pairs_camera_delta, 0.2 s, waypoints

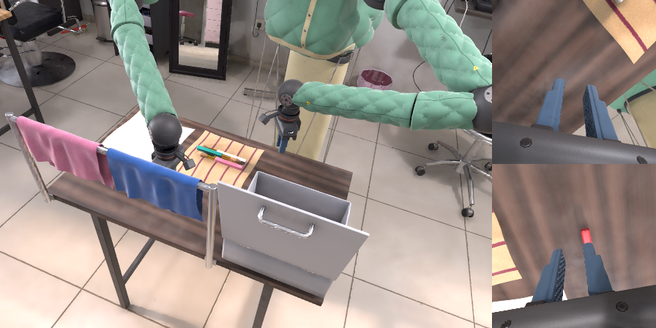R -233 57 1091, -9 71 69, -38 62 -69, 22. L 118 -60 1208, -10 71 69, -16 -70 70, 23. Camera 1653, 10 -72 -69

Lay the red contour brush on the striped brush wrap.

R: position x=-7 y=+19 z=+3 rotation rx=-0.3 ry=-0.2 rz=+0.1 | L: position x=+0 y=+0 z=+0
